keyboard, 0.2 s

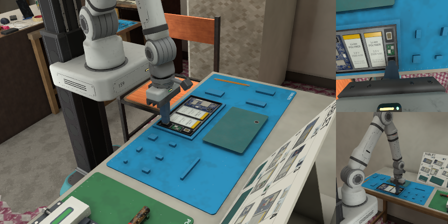R -39 541 828, 0 100 1, -57 1 -82, 0. Base. Camera 568, -3 53 85, 100 6 0

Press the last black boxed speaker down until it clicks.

> f4
